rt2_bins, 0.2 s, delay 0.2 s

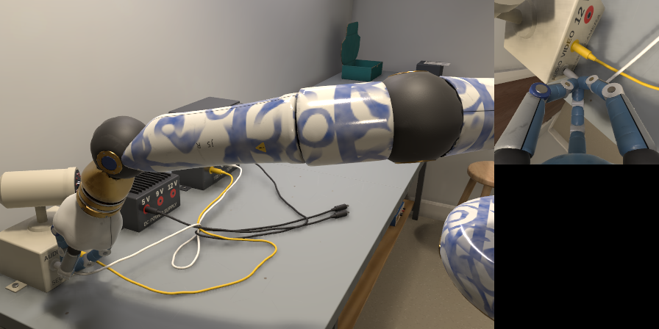R 707 352 56, 55 -5 -84, -83 7 -55, 0, tips 0 -4 144, 7 5 147, -5 5 147. Base. Camera 187 771 455, 44 -82 -36, -88 -47 1

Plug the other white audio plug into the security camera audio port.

0 129 128 128 128 128 128 206 128 128 128 128 128 128 128 128 128 128 128 128
